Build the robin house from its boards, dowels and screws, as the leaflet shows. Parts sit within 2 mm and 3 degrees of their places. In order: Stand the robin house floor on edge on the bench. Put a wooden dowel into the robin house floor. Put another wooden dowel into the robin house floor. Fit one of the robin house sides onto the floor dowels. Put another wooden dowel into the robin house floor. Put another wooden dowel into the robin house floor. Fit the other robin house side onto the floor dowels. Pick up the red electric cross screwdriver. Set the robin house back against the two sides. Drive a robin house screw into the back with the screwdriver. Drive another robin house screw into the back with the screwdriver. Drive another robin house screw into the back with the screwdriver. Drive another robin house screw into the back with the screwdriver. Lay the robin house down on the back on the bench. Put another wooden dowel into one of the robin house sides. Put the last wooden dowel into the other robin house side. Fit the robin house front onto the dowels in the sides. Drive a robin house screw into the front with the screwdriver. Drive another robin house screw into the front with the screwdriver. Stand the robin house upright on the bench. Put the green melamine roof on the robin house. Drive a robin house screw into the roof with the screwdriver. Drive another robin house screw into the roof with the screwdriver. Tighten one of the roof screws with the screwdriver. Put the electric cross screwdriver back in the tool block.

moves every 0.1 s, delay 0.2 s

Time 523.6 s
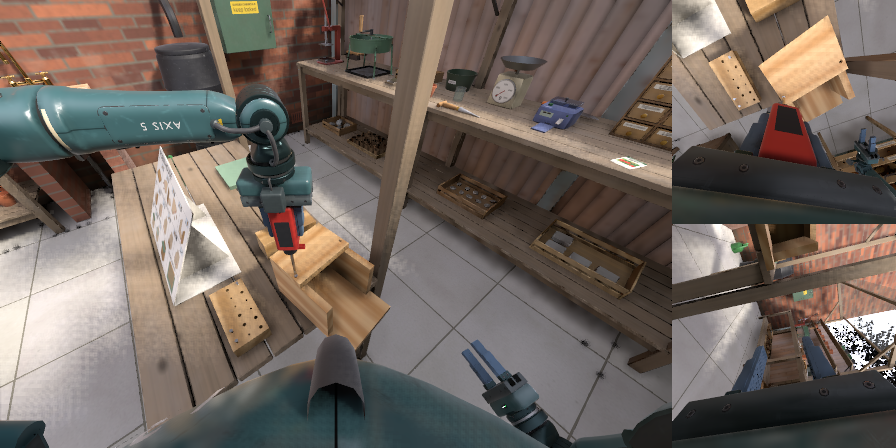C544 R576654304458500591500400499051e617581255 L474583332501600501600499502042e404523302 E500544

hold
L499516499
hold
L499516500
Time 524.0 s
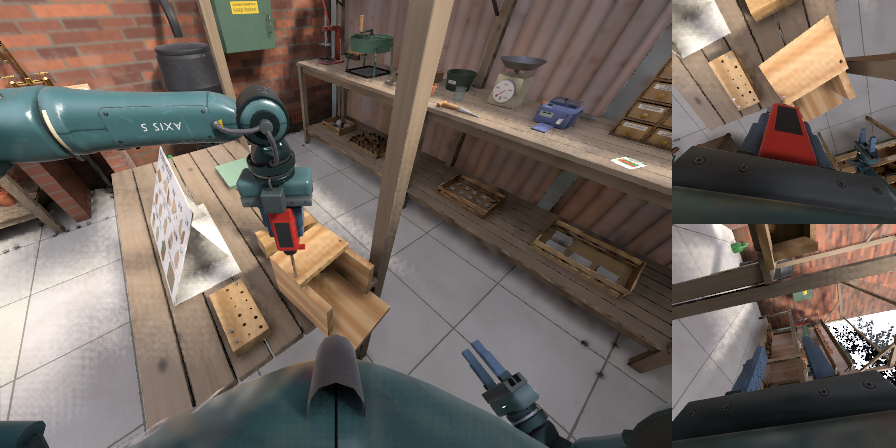C544 R576654304458500591500400499051e617581255 L474583332501600500600499502042e404523302 E500544

hold
hold
hold
hold
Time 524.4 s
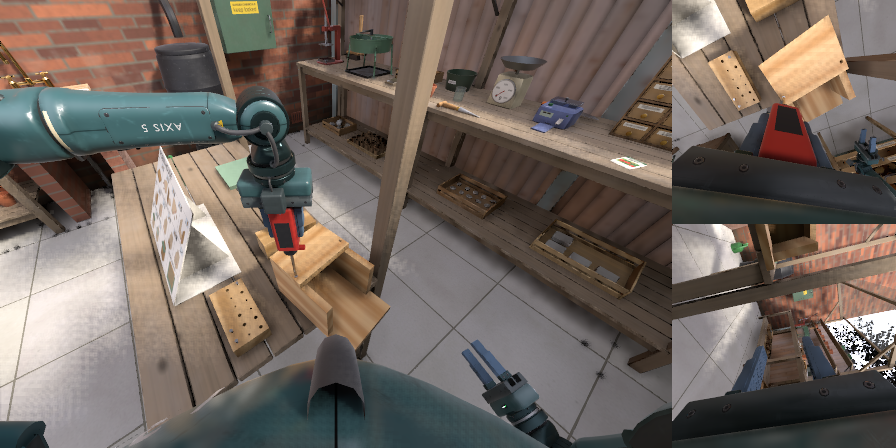C544 R576654304458500591500400499051e617581255 L474583332501600500600499502042e404524302 E500544

L499516499
L499517499
hold
hold
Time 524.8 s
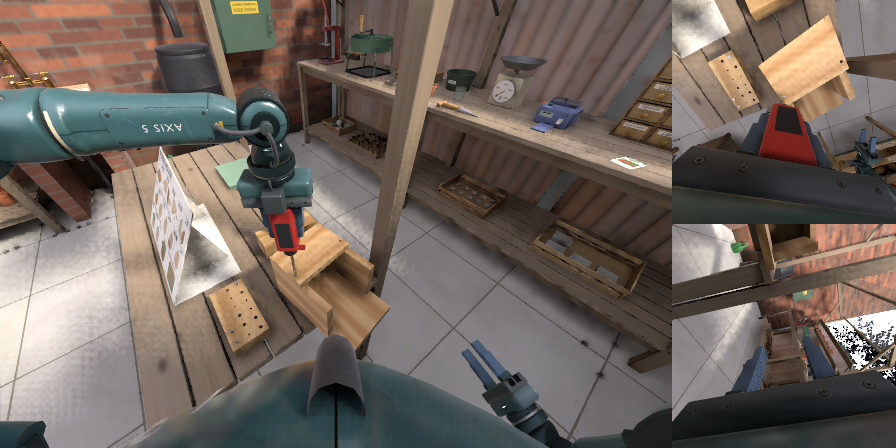C544 R576654304458500591500400500051e617581255 L474584332501600500600499502042e404524302 E500544

hold
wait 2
L500509500500502500500
L500502500500501500500
L500497500
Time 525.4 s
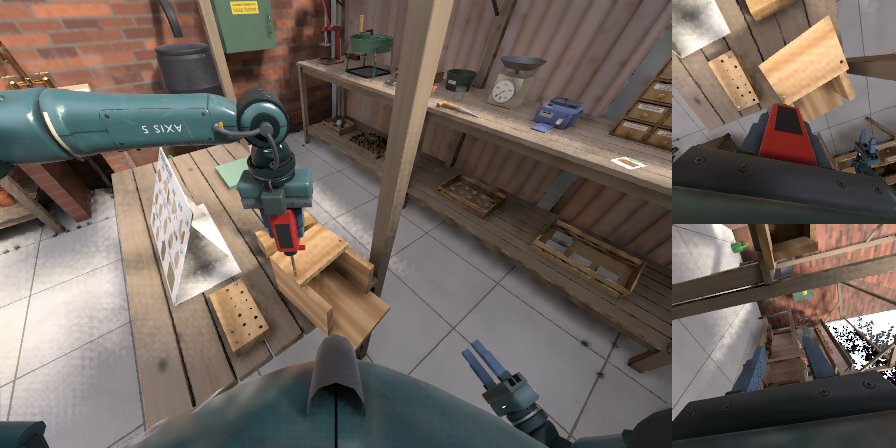C544 R576654304458500591500400499051e617581255 L474584332501600501600499502042e404524302 E500544

L500491500500500500500
L500484500
L498483499501501500500
L484493493502510502500
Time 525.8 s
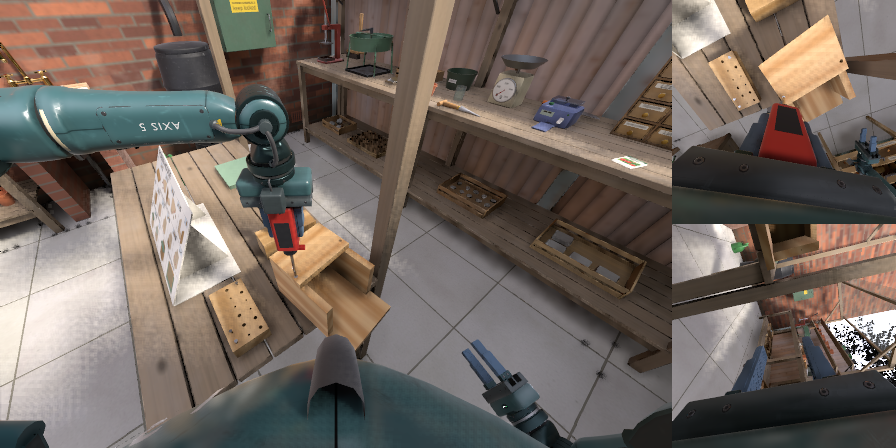C544 R576654304458500591500400500051e617581254 L474582331500600500600499502042e404523301 E500544

L468505486502518504500
L458518481502521504500
L458525480501520503500
L457530479499519502500e463516472
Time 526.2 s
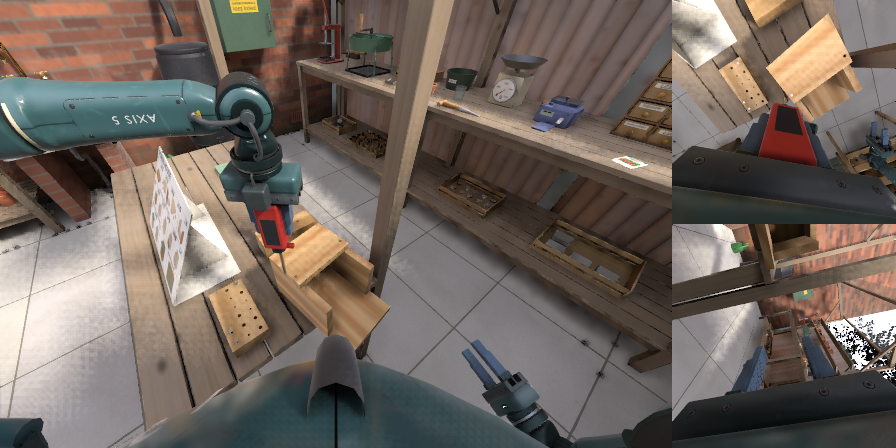C544 R576654304458500591500400500051e617581254 L467580328498600503599503489042e398522298 E500544

L457530480498517500500e465515468
L459531480497515498500e466517465
L464529482497512498500e473516468
L473526486498508498500
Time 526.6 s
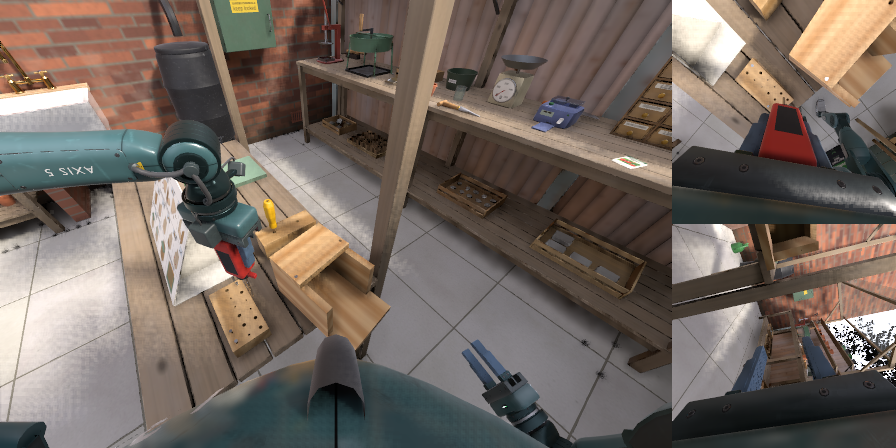C544 R576654304458500591500400500051e617581254 L449591320496600504592505462042e383528286 E500544

L482523490499504498500
L491517494499502499500
L496510498
hold
